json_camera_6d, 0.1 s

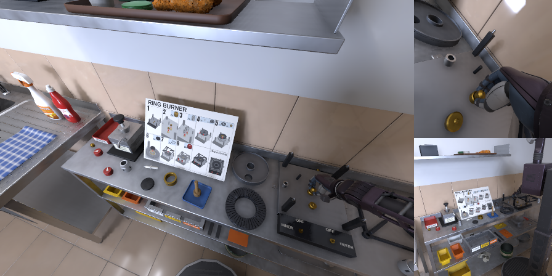R 431 210 655, 0 68 74, 3 -74 68, 11, tips 12 26 104, 20 50 105, 5 50 106, -9 36 47, -18 35 42. Base. Camera 680, 0 -67 -74
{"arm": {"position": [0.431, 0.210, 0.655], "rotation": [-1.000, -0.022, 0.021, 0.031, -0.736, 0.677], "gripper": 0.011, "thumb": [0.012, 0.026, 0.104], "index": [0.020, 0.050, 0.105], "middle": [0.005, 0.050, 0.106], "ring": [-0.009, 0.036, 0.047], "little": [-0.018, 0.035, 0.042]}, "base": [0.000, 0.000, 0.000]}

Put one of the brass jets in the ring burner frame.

{"arm": {"position": [0.431, 0.211, 0.655], "rotation": [-0.952, -0.226, 0.205, 0.305, -0.701, 0.645], "gripper": 0.000, "thumb": [0.014, 0.039, 0.100], "index": [0.018, 0.043, 0.103], "middle": [0.005, 0.041, 0.102], "ring": [-0.009, 0.036, 0.047], "little": [-0.018, 0.035, 0.042]}, "base": [0.000, 0.000, 0.000]}
